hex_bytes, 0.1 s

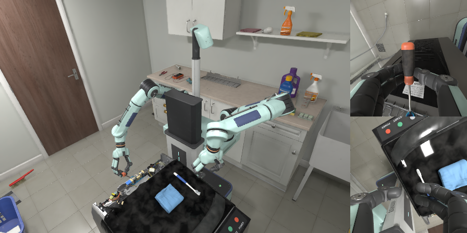R 114 778 681, -11 99 11, -95 -8 -29, 31, tips 0 -28 159, 15 26 160, -15 25 160. L -414 1007 906, 0 88 -48, 72 33 61, 20, tips 0 22 176, 15 -21 178, -15 -20 178. Camera 1869, -3 54 84, 100 6 0

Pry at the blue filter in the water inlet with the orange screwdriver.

800800800800800800CD58008008008008008008008008008037F77F0800800800F77800800800800800800800800800
